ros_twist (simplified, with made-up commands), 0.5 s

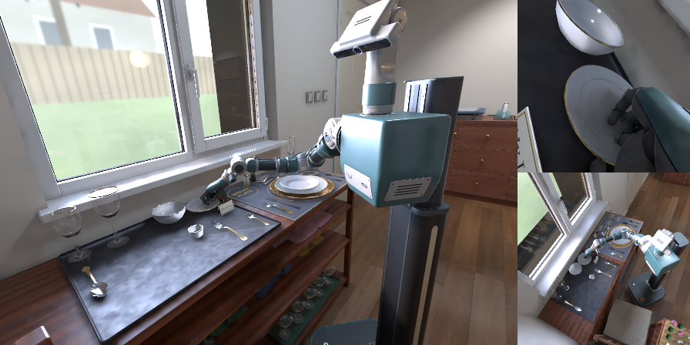R 532 -459 766, 12 -1 -99, 99 -9 12, 28, tips 16 17 107, 16 77 108, 6 43 74, -10 40 66, -22 39 60. Base. Camera 434 586 1245, -11 -95 -31, -99 13 -7

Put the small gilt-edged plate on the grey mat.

twist: {linear: {x: 0.002, y: 0.000, z: 0.000}, angular: {x: 0.00, y: 0.00, z: 0.00}}
gripper: {position: 0.020}
thumb: {thumb_x: 0.002, thumb_y: 0.010, thumb_z: 0.000}
index: {index_x: 0.000, index_y: -0.009, index_z: 0.000}
middle: {middle_x: 0.000, middle_y: 0.000, middle_z: 0.000}
ring: {ring_x: 0.000, ring_y: 0.000, ring_z: 0.000}
little: {little_x: 0.000, little_y: 0.000, little_z: 0.000}
cmd_vel: {linear: {x: 0.000, y: 0.000}, angular: {z: 0.000}}
